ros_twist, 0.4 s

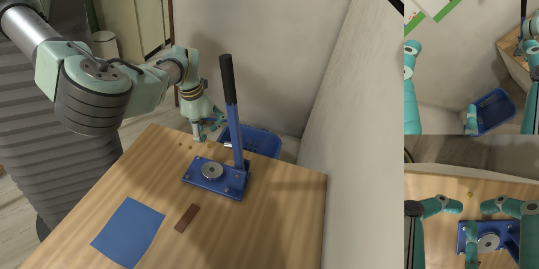R 447 -359 58, 26 -3 -97, 38 -91 13, 27, tips 0 -22 133, 19 11 132, -19 11 132. L 434 4 519, 54 -77 -33, -83 -55 -6, 142, tips 0 82 147, 71 -41 147, -71 -41 147. Camera 217 -886 565, 28 69 -67, 93 -37 1

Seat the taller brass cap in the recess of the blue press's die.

right_twist: {linear: {x: 0.005, y: 0.000, z: -0.017}, angular: {x: 0.00, y: 0.00, z: 0.00}}
right_gripper: {position: 0.027}
right_thumb: {thumb_x: 0.000, thumb_y: 0.000, thumb_z: 0.000}
right_index: {index_x: 0.000, index_y: 0.000, index_z: 0.000}
right_middle: {middle_x: 0.000, middle_y: 0.000, middle_z: 0.000}
left_twist: {linear: {x: 0.000, y: 0.000, z: 0.000}, angular: {x: 0.00, y: 0.00, z: 0.00}}
left_gripper: {position: 0.142}
left_thumb: {thumb_x: 0.000, thumb_y: 0.000, thumb_z: 0.000}
left_index: {index_x: 0.000, index_y: 0.000, index_z: 0.000}
left_middle: {middle_x: 0.000, middle_y: 0.000, middle_z: 0.000}
